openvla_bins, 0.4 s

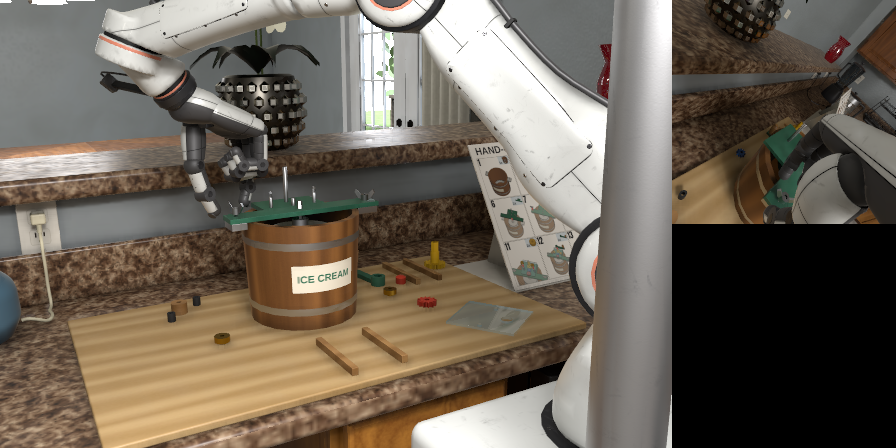R -173 -39 1068, 9 95 29, 68 -27 68, 23, tips 21 35 177, 22 98 178, 9 61 105, -14 58 94, -30 55 84. Base. Camera 430, -3 -97 -24

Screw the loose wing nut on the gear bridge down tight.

135 129 123 123 82 121 42 128 128 128 128 128 128 128 128 128 128 128 128 128 128 128 128 128 128
